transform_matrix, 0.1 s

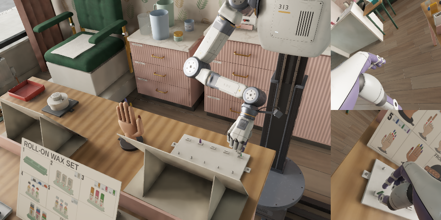R 468 -59 44, 8 0 -100, 99 -13 8, 4, tips 15 33 125, 15 61 126, 6 43 74, -10 40 66, -22 39 60. L 450 250 431, 0 0 -100, -94 -34 0, 96, tips 15 12 123, 21 -106 124, 4 -106 125, -13 -107 122, -28 -104 102. Base. Camera 1269 137 913, -65 -43 -62, -50 86 -8
right matrix: 0.131 0.988 0.080 0.468 0.991 -0.131 -0.002 -0.059 0.008 0.080 -0.997 0.044; gripper: 0.004; thumb: 0.015 0.033 0.125; index: 0.015 0.061 0.126; middle: 0.006 0.043 0.074; ring: -0.010 0.040 0.066; little: -0.022 0.039 0.060
left matrix: 0.343 -0.939 -0.001 0.450 -0.939 -0.343 0.003 0.250 -0.003 0.000 -1.000 0.431; gripper: 0.096; thumb: 0.015 0.012 0.123; index: 0.021 -0.106 0.124; middle: 0.004 -0.106 0.125; ring: -0.013 -0.107 0.122; little: -0.028 -0.104 0.102
base: 0.000 0.000 0.000

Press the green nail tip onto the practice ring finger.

right matrix: 0.131 0.988 0.081 0.468 0.991 -0.131 -0.001 -0.060 0.009 0.080 -0.997 0.044; gripper: 0.005; little: -0.021 0.039 0.060
left matrix: 0.343 -0.939 0.000 0.450 -0.939 -0.343 0.002 0.250 -0.002 0.000 -1.000 0.431
